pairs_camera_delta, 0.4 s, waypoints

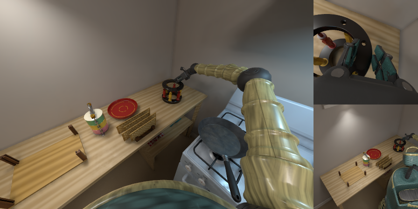R 223 -258 1095, -46 22 86, 74 -44 51, 45. Base. Head -8 40. Camera 699, 0 -76 -64

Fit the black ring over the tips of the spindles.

position x=+0 y=+0 z=+1 rotation rx=-0.5 ry=-0.2 rz=+0.4 grip=-10
